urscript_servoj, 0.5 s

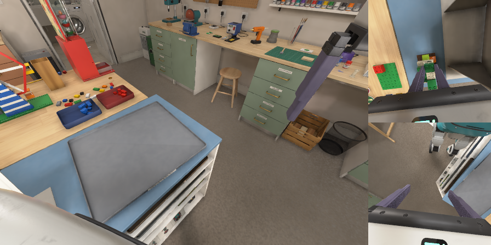R joints 109 36 -73 98 -69 115 -111, 410 -164 1188, 0 0 -100, 0 100 0, 128. L joints 70 128 -102 61 -65 72 -97, -42 778 938, 0 1 -100, -43 -90 -1, 30. Torso joints 397. Base. Head 20 45. Camera 147 26 1369, 66 24 -71, 34 -94 0
servoj([1.9009, 0.6238, -1.2662, 1.7039, -1.2066, 2.0098, -1.9372]) # right
rq_move(0) # right
servoj([1.2219, 2.2306, -1.7788, 1.0711, -1.1346, 1.2595, -1.6973]) # left
rq_move(194) # left
set_torso([0.397])
set_base([0.000, 0.000, 0.0000])
set_head([0.3477, 0.7866])

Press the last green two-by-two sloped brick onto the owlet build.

servoj([1.9017, 0.6233, -1.2659, 1.7028, -1.2061, 2.0108, -1.9373]) # right
servoj([1.2225, 2.2330, -1.7825, 1.0771, -1.1331, 1.2543, -1.6960]) # left
rq_move(164) # left
set_base([0.000, 0.000, -0.0004])
set_head([0.3452, 0.7861])
